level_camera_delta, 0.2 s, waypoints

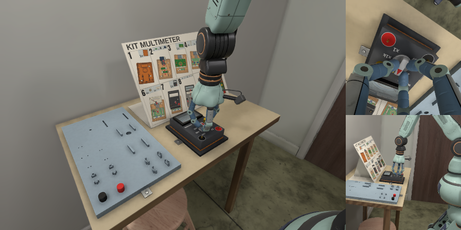R 93 352 473, -3 100 1, -81 -2 -59, 14, tips 0 -16 145, 11 7 145, -14 8 147. Camera 399, -1 55 83, 100 1 0

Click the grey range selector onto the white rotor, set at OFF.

R499515500499500500486t499509496i488493493m514492492
